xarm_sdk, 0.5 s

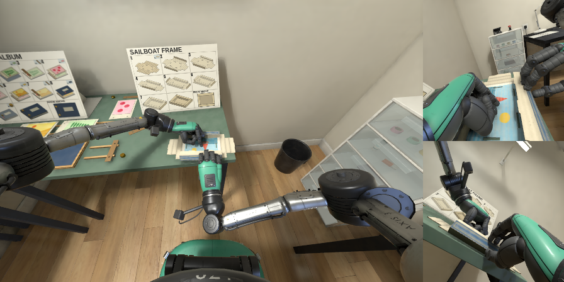R 442 36 28, 86 11 -50, 49 5 87, 15, tips 15 32 124, 21 61 125, 4 64 126, -13 62 121, -28 64 110. L 526 57 11, -27 -47 -84, -37 86 -36, 0, tips 21 -44 80, 17 -50 125, 6 -44 74, -10 -40 66, -23 -39 59. Base. Head 1 41. Camera 151 2 491, 64 1 -77, 1 -100 0
right.set_servo_cartesian([442.4, 36.4, 27.8, 119.8, -0.7, 97.1])
right.set_gripper_position(137)
right.move_thumb(14.7, 31.9, 124.3)
right.move_index(20.8, 61.3, 125.4)
right.move_middle(4.1, 63.6, 125.7)
right.move_ring(-12.6, 62.2, 121.5)
right.move_little(-27.9, 63.9, 109.6)
left.set_servo_cartesian([526.3, 57.0, 11.3, -156.6, -23.9, -166.8])
left.set_gripper_position(0)
left.move_thumb(20.8, -44.5, 80.0)
left.move_index(17.1, -49.8, 125.0)
left.move_middle(6.2, -43.7, 74.4)
left.move_ring(-9.9, -40.0, 66.0)
left.move_little(-22.6, -38.6, 59.4)
base.move(0.0, 0.0, 0.0)
head.move(0.8, 41.0)

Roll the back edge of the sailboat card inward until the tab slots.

right.set_servo_cartesian([450.6, 37.0, 26.1, 124.1, -0.9, 92.7])
right.set_gripper_position(125)
right.move_thumb(14.7, 31.8, 124.3)
right.move_index(20.8, 60.9, 125.3)
right.move_middle(4.0, 59.3, 124.9)
right.move_ring(-12.6, 61.8, 121.7)
right.move_little(-27.8, 64.0, 109.6)
left.set_servo_cartesian([522.6, 57.1, -13.1, -158.3, -24.1, -166.2])
left.move_thumb(20.8, -44.6, 79.8)
left.move_index(14.1, -59.7, 127.0)
left.move_middle(6.4, -43.9, 74.8)
left.move_ring(-9.9, -40.0, 65.9)
left.move_little(-22.6, -38.6, 59.3)
base.move(-0.2, 0.1, 0.0)
